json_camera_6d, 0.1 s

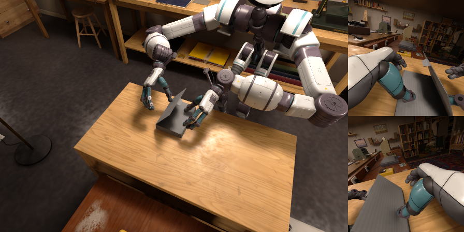R -66 -66 990, 34 93 17, -79 38 -49, 90, tips 21 3 153, 30 113 155, 6 113 154. L 62 3 965, -73 52 44, 3 -62 79, 90, tips 21 -2 153, 30 -113 155, 6 -113 154. Base. Camera 1685, -1 -62 -78
{"right": {"position": [-0.066, -0.066, 0.990], "rotation": [0.512, -0.034, -0.858, -0.789, 0.375, -0.486], "gripper": 0.090, "thumb": [0.021, 0.003, 0.153], "index": [0.030, 0.113, 0.155], "middle": [0.006, 0.113, 0.154]}, "left": {"position": [0.062, 0.003, 0.965], "rotation": [-0.681, -0.587, -0.437, 0.029, -0.618, 0.785], "gripper": 0.090, "thumb": [0.021, -0.002, 0.153], "index": [0.030, -0.113, 0.155], "middle": [0.006, -0.113, 0.154]}, "base": [0.000, 0.000, 0.000]}

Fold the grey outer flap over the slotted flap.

{"right": {"position": [-0.058, -0.057, 0.995], "rotation": [0.432, 0.074, -0.899, -0.835, 0.411, -0.367], "gripper": 0.091, "thumb": [0.022, 0.002, 0.154], "index": [0.030, 0.113, 0.155], "middle": [0.006, 0.113, 0.154]}, "left": {"position": [0.062, 0.004, 0.965], "rotation": [-0.682, -0.589, -0.434, 0.030, -0.614, 0.789], "gripper": 0.089, "thumb": [0.018, -0.003, 0.154], "index": [0.030, -0.113, 0.155], "middle": [0.006, -0.113, 0.154]}, "base": [0.000, 0.000, 0.000]}
